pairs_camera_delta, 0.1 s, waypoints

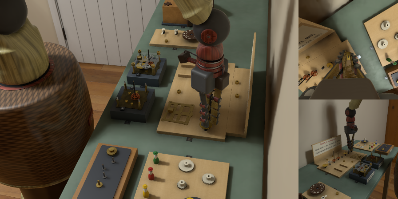R 158 52 1008, 7 76 64, -66 52 -54, 11. Camera 744, -8 -76 -64

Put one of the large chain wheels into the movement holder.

position x=+0 y=-1 z=-1 rotation rx=+0.0 ry=+0.1 rz=-0.1 grip=-11
